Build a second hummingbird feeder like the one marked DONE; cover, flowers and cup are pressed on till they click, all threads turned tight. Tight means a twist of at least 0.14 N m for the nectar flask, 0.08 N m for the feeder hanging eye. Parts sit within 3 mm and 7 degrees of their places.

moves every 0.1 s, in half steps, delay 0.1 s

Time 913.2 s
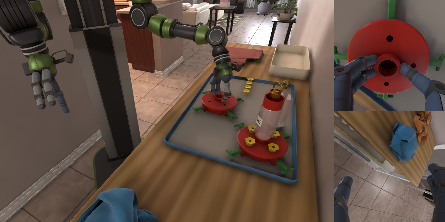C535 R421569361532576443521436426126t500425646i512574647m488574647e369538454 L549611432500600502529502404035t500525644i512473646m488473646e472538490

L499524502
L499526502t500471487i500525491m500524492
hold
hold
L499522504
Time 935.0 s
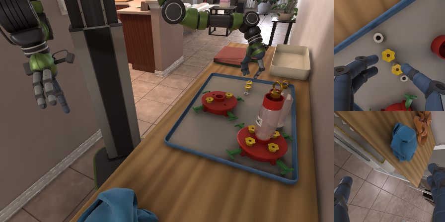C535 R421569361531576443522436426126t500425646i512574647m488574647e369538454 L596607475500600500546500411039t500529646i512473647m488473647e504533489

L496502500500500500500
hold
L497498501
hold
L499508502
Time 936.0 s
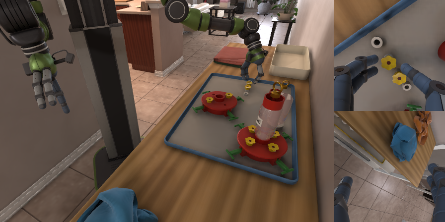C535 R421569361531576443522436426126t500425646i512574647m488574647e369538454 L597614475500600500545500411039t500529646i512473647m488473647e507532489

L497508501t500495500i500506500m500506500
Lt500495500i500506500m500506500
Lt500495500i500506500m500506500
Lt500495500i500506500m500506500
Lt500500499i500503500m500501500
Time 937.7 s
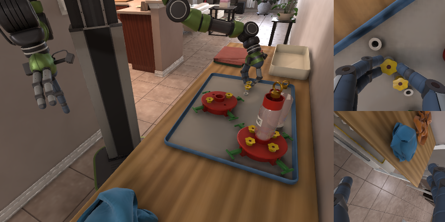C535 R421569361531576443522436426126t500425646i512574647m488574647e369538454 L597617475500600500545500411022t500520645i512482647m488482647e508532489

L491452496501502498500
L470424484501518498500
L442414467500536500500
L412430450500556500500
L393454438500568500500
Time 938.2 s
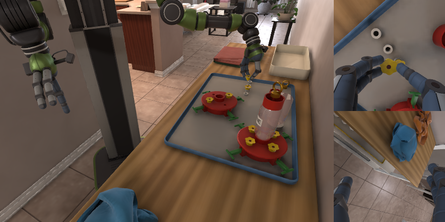C535 R421569361531576443522436426126t500425646i512574647m488574647e369538454 L591606472501600500534500406022t500520645i512482647m488482647e501534489

L384478433500576500500
L384486433500578500500
L388490434500580500500
L390490435500580500500
L392492436502580501500
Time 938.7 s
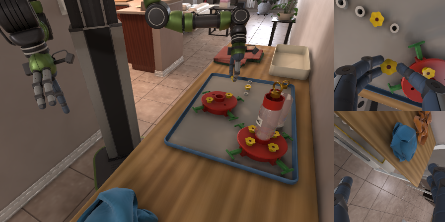C535 R421569361531576443522436426126t500425646i512574647m488574647e369538454 L569601458502600501481501402022t500520645i512482647m488482647e487537487

L393494438501578503500
L398506442501576503500
L408520448499568502500
L437532463499548502500
L465538480499526502500
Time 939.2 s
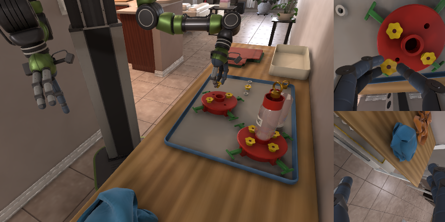C535 R421569361531576443522436426126t500425646i512574647m488574647e369538454 L548602446502600501433502426022t500520645i512482647m488482647e478538487

L488528493
hold
L497504501
hold
hold
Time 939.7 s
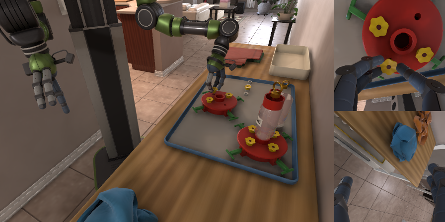C535 R421569361531576443522436426126t500425646i512574647m488574647e369538454 L545606444502600501428502431022t500520645i512482647m488482647e478538487

hold
L499504502
L499510502503502499500i500506498
L499514502
L500514500
L500510500500500500500
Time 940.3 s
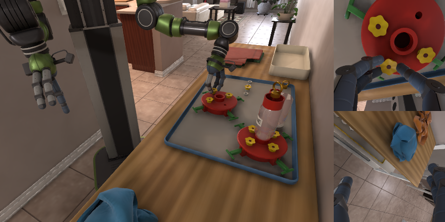C535 R421569361531576443522436426126t500425646i512574647m488574647e369538454 L545608444502600501427502431022t500520645i512482647m488482647e478538487

L499508502t500495499i500505499m500505499
Lt500498500i500502500m500502500
L497502503500498500500t500501500i500499500m500499500
Lt500502500i500498500m500498500
Lt500503500i500496500m500496500
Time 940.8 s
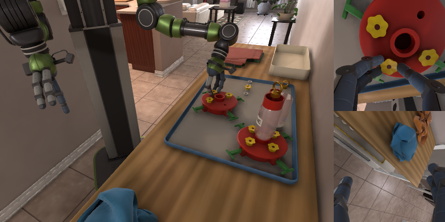C535 R421569361531576443522436426126t500425646i512574647m488574647e369538454 L545610444502600501427502431023t500522646i512482647m488481647e478538487

Lt500504500i500495500m500495500
Lt500505500i500493500m500493500
hold
hold
hold
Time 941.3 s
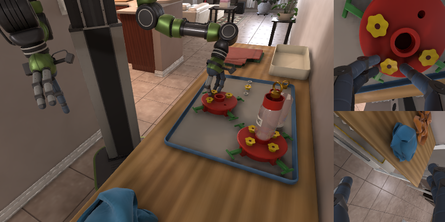C535 R421569361531576443522436426126t500425646i512574647m488574647e369538454 L545610444502600502428502431036t500527646i512475647m488474647e478538487

L499488502497500501500
L501480503497500503500
L507472509
L515474516
L526482527
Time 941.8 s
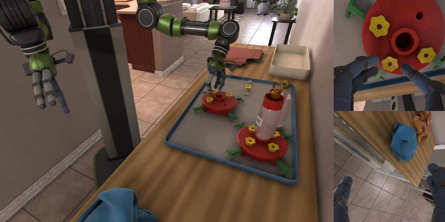C535 R421569361531576443522436426126t500425646i512574647m488574647e369538454 L546607444500600500428500431038t500528646i512473647m488473647e478538487

L531494531
L522504526
L512512513
L502514505
L499514502
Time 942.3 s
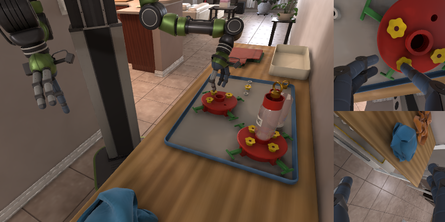C535 R421569361531576443522436426126t500425646i512574647m488574647e369538454 L550607449500600500428500431038t500528646i512473647m488473647e481538487

L499512502
L499516502
hold
hold
hold
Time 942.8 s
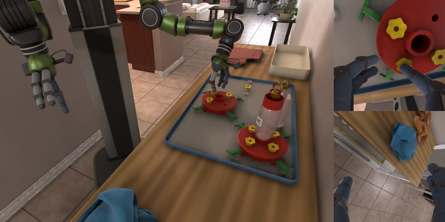C535 R421569361532576443521436426126t500425646i512574647m488574647e369538454 L550608449500600499428499431037t500527645i512473647m488473647e482537486

L502488505501504498500t500501501
L508466507500510494500t500502501
L525454514496528482500
L541454522492546469500
L551472528493560461500t500499500i500499500
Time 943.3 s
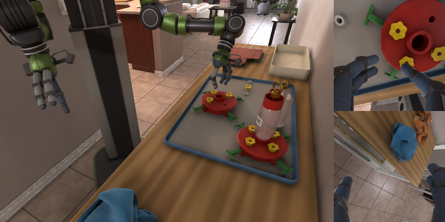C535 R421569361531576443522436426126t500425646i512574647m488574647e369538454 L553603450505600498422503438039t500529646i512473647m488473647e482538487

L557486530498566461500
L561498531505570463500
L567504532511572466500
L572508531519574473500
L573508532524576477500
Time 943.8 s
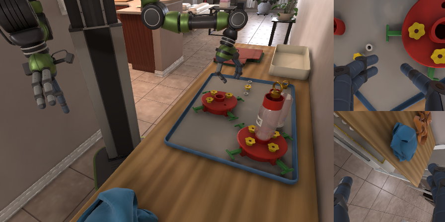C535 R421569361531576443522436426126t500425646i512574647m488574647e369538454 L567601456528595490405526482039t500528646i512473647m488473647e484537486

L572506529528576487500
L570504530530576494500
L570504529530574505500
L569508528529572513500
L566514525526566527500
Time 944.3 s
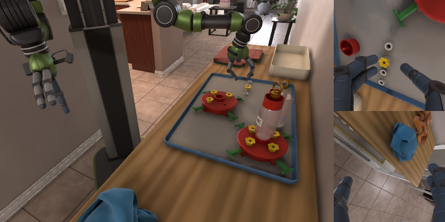C535 R421569361531576443522436426126t500425646i512574647m488574647e369538454 L582603462529596492413529539039t500528646i512473647m488473647e497535483

L556520521522558538500
L539524515517540541500
L520524510511522534500
L504516506507508522500t500501500
L497506503
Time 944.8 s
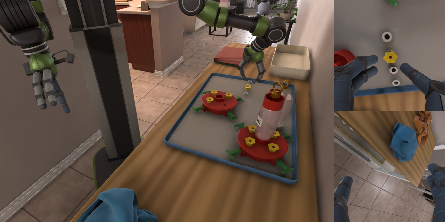C535 R421569361531576443522436426126t500425646i512574647m488574647e369538454 L592608466503600499427503568039t500528646i512473647m488473647e522524476

hold
L496498500500500500500
hold
hold
L497518501
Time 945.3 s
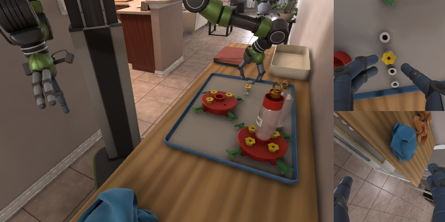C535 R421569361531576443522436426126t500425646i512574647m488574647e369538454 L591609466500600500427500568039t500529646i512473647m488473647e527521475

L497536501
L497546501
L497542501t500495500i500505500m500505500
L497528501i500506500m500506500
Lt500495500i500506500m500506500
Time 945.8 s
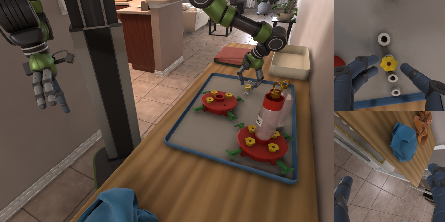C535 R421569361531576443522436426126t500425646i512574647m488574647e369538454 L591616466500600500427500568035t500527646i512474647m488475647e531517474

Lt500495500i500506500m500506500
Lt500495500i500506500m500506500
Lt500495500i500506500m500506500
Lt500499500i500501500m500506500
Lt500497499i500503499m500503499
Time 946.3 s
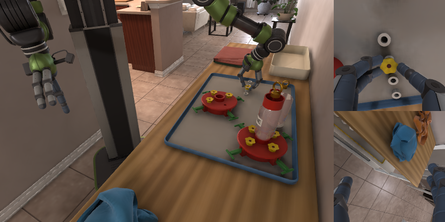C535 R421569361531576443522436426126t500425646i512574647m488574647e369538454 L591617466500600500427500568023t500521646i512481648m488482648e533516473

Lt500493498i500505498m500505498
L497486501t500490496i500507497m500506497
L496462500499500497500t500491497
L488442493498510493500t500491497i500507498m500507498
L475430480497524486500
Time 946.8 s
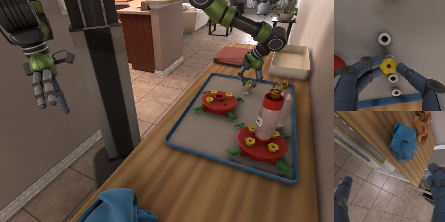C535 R421569361531576443522436426126t500425646i512574647m488574647e369538454 L592614466501600500427501568021t500520645i512482647m488482647e531517474

L461430466497536480500
L450442451499552485500
L440460439502566494500
L437476429506576507500
L434486424509578516500
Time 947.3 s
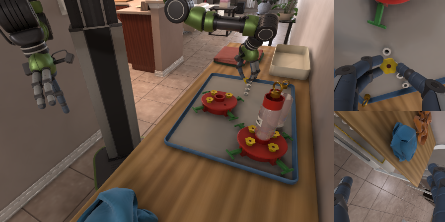C535 R421569361531576443521436426126t500425646i512574647m488574647e369538454 L583603457509600497454507588021t500520645i512482647m488482647e509530475

L434490424509580516500
L433490423507582511500
L430490425502582505500
L430490425499582502500
L429490426497582501500
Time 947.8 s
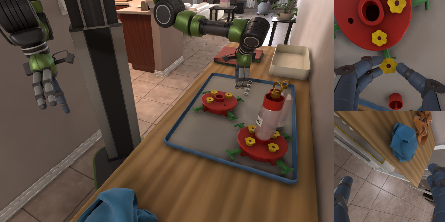C535 R421569361531576443522436426126t500425646i512574647m488574647e369538454 L569601440499600500510500599021t500520645i512482647m488482647e499533472

L432492425497582501500
L434500426498582499500
L437514429498580499500
L449528447498562499500
L468538467498538499500
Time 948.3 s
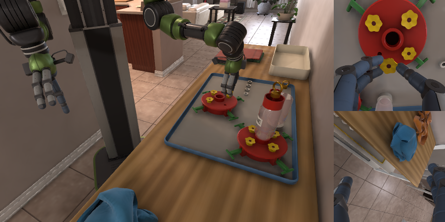C535 R421569361531576443522436426126t500425646i512574647m488574647e369538454 L556601425499600500564500577021t500520645i512482647m488482647e488536475

L483532487
L494520498
hold
hold
L499498502500500500500
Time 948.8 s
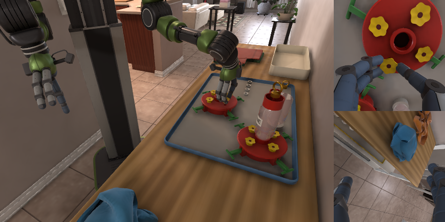C535 R421569361531576443522436426126t500425646i512574647m488574647e369538454 L553606422499600500572501569021t500520645i512482647m488482647e486536475

hold
L500500500
L500506500496500500500
L499512502493500502500
L499514504
L499512504
